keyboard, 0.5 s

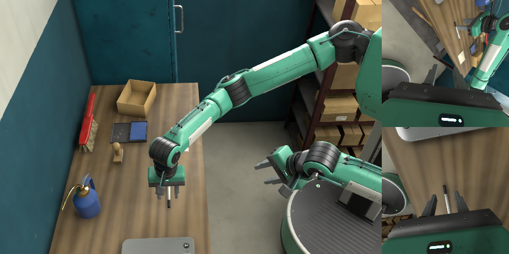R -84 1012 713, -1 100 -1, -100 -1 -6, 44. L 200 839 662, -49 76 42, -55 -65 53, 40. Camera 1069, -1 70 71, 100 1 0

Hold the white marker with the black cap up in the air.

R> d2 f37 s3 e1 x16
